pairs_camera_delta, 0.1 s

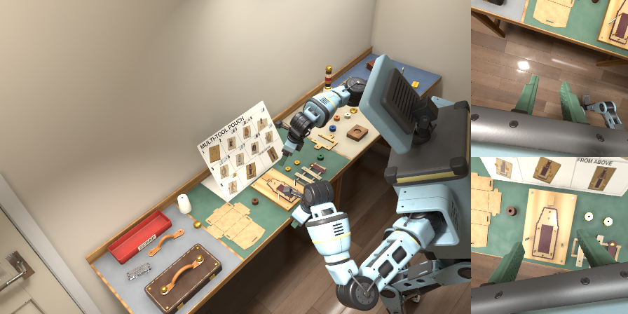R 212 -3 1733, -22 61 76, 41 -65 64, 81. L 219 221 1403, -16 53 83, 67 -56 49, 33. Base. Camera 2213, -11 -72 -68

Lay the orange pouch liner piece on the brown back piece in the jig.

R: position x=+0 y=+0 z=+1 | L: position x=+0 y=-1 z=+0 | base forward=+0 left=-5 turn_left=-0.4
